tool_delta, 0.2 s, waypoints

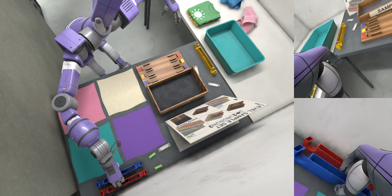R -109 900 -121, 8 98 -18, 41 -20 -89, 35, tips 15 21 124, 21 72 125, 4 71 125, -12 73 122. L 187 826 856, 0 100 0, -80 0 61, 96, tips 15 12 123, 21 -106 124, 4 -106 125, -13 -107 122. Base. Camera 933, 4 95 32, 100 -4 0

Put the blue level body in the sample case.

R500498504500500500501t500500500i500500500m500501500r500500500
